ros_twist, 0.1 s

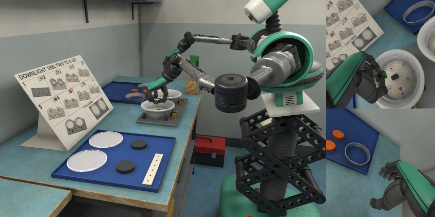R 595 -335 900, 1 -1 -100, 98 -18 1, 64, tips 15 7 124, 21 86 125, 4 87 125, -13 87 121, -27 89 109. L 555 176 853, -1 0 -100, -100 0 1, 6, tips 18 -32 106, 18 -61 108, 6 -46 62, -10 -43 56, -22 -41 51. Base. Camera 279 1168 1229, 22 -91 -36, -97 -24 0

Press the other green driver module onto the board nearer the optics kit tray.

right_twist: {linear: {x: 0.000, y: 0.000, z: 0.000}, angular: {x: 0.00, y: 0.00, z: 0.00}}
right_gripper: {position: 0.064}
right_thumb: {thumb_x: 0.000, thumb_y: 0.000, thumb_z: 0.000}
right_index: {index_x: 0.000, index_y: 0.000, index_z: 0.000}
right_middle: {middle_x: 0.000, middle_y: 0.000, middle_z: 0.000}
right_ring: {ring_x: 0.000, ring_y: 0.000, ring_z: 0.000}
right_little: {little_x: 0.000, little_y: 0.000, little_z: 0.000}
left_twist: {linear: {x: 0.006, y: -0.008, z: -0.018}, angular: {x: 0.00, y: 0.00, z: 0.00}}
left_gripper: {position: 0.000}
left_thumb: {thumb_x: 0.000, thumb_y: 0.000, thumb_z: 0.000}
left_index: {index_x: 0.000, index_y: 0.000, index_z: 0.000}
left_middle: {middle_x: 0.000, middle_y: 0.000, middle_z: 0.000}
left_ring: {ring_x: 0.000, ring_y: 0.000, ring_z: 0.000}
left_little: {little_x: 0.000, little_y: 0.000, little_z: 0.000}
cmd_vel: {linear: {x: 0.000, y: 0.000}, angular: {z: 0.00}}
